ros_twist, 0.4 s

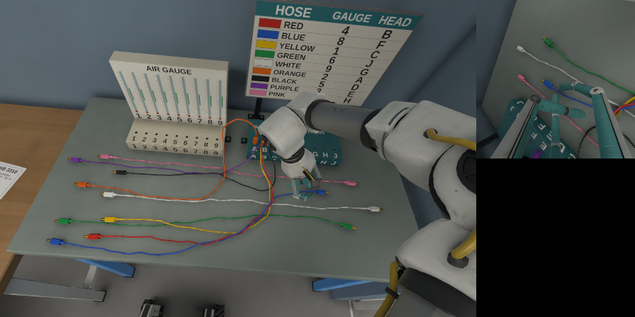R 559 -431 52, -1 -51 -86, 2 86 -51, 43, tips 0 53 154, 13 8 199, -13 8 199. Base. Camera 236 -191 692, 54 -1 -84, 7 -100 6

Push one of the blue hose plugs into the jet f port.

twist: {linear: {x: 0.030, y: -0.062, z: -0.057}, angular: {x: 0.06, y: 0.00, z: 0.09}}
gripper: {position: 0.043}
thumb: {thumb_x: 0.000, thumb_y: 0.000, thumb_z: 0.000}
index: {index_x: 0.000, index_y: 0.000, index_z: 0.000}
middle: {middle_x: 0.000, middle_y: 0.000, middle_z: 0.000}
cmd_vel: {linear: {x: 0.000, y: 0.000}, angular: {z: 0.000}}
